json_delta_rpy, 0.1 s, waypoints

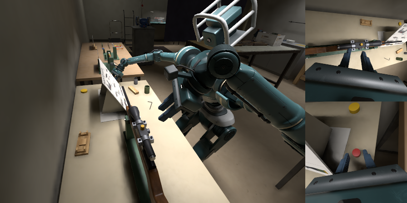R 534 -587 34, 64 25 -73, 37 -93 0, 41. L 458 310 361, 42 -35 -84, -33 -92 21, 30. Base. Camera 622 625 629, -31 -77 -55, -94 33 7

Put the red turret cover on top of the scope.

{"right": {"position": {"x": 10.7, "y": 3.8, "z": -19.8}, "rotation": {"roll": 0.2, "pitch": -0.2, "yaw": 0.1}}, "left": {"rotation": {"roll": 0.3, "pitch": 0.1, "yaw": 0.1}}, "base": {"forward": -0.6, "left": -0.7, "turn_left": 0.0}}
